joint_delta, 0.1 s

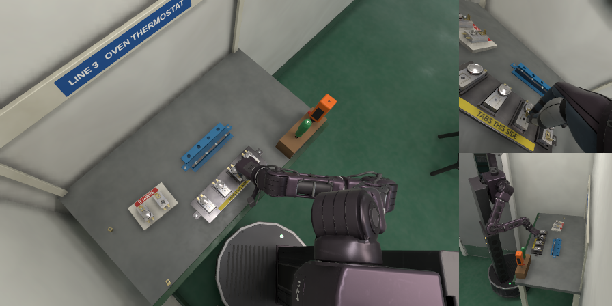R joints -46 17 17 134 -4 -65 51, 215 -335 902, 0 0 -100, 71 -71 0, 0, tips 12 33 105, 14 43 105, 5 37 58, -8 34 52, -17 34 47. Torso joints 816. Base. Camera 299 -95 1824, -4 -32 -95, -100 -7 6

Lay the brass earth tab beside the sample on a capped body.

R503476498460474533510500t501507498i500497499m500500500r500500500l500500500 B500500500
